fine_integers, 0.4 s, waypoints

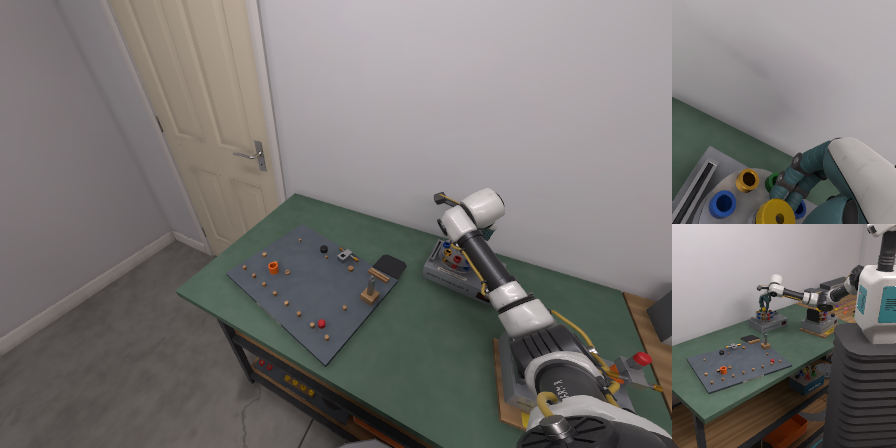R 462 -611 991, 1 1 -100, 47 -88 0, 26, tips 16 26 124, 24 67 125, 7 67 125, -10 42 57, -22 41 51. Base. Head -22 38. Camera 75 -39 1524, 72 -29 -62, -38 -93 0
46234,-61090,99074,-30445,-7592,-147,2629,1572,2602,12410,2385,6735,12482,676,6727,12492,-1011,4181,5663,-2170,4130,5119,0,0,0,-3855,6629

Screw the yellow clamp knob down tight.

46261,-61028,99146,-30932,5443,14,1135,1774,4637,11796,2229,5761,12200,626,5695,12108,-1047,4210,5637,-2109,4055,5185,4,-2,-2,-3850,6629
